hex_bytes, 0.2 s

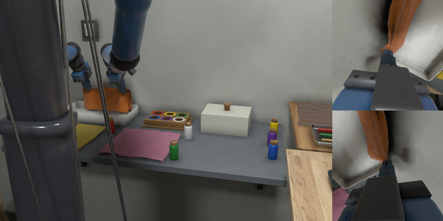R -210 434 1571, 14 87 48, 24 -50 83, 3. L -383 434 1621, 14 86 49, -24 50 -83, 2. Base. Camera 1360, 0 33 95, 100 1 0

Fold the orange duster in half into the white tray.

8097BA81A800800800F977F884581A800800800FCF800800800
